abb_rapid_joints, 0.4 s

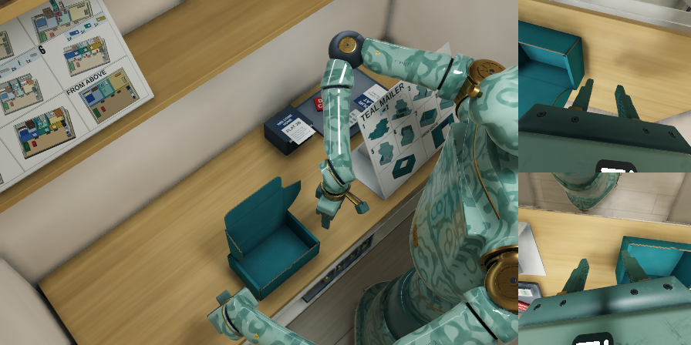R joints 99 21 -124 115 101 -69 138, 347 -87 142, 0 -1 -100, 42 91 -1, 60. L joints 58 29 -58 63 98 -76 -4, 594 176 124, 23 -43 -87, 75 65 -13, 40. Torso joints 463. Base. Camera 421 614 1365, 9 -56 -83, -99 -9 -5
T_ROB_R: MoveAbsJ [99.3,20.9,-124.1,114.7,101.5,-69.4,137.8], vmax, fine, tool0;
T_ROB_R: g_MoveTo 60.0;
T_ROB_L: MoveAbsJ [57.9,29.2,-58.4,63.3,97.7,-75.6,-4.0], vmax, fine, tool0;
T_ROB_L: g_MoveTo 40.3;
Set_torso [462.9];
Set_base [0.0,0.0,0.0];

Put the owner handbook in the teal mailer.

T_ROB_R: MoveAbsJ [100.4,26.3,-124.2,116.6,101.8,-70.2,127.4], vmax, fine, tool0;
T_ROB_R: g_MoveTo 79.0;
T_ROB_L: MoveAbsJ [58.0,29.1,-58.5,63.5,97.4,-75.6,-3.6], vmax, fine, tool0;
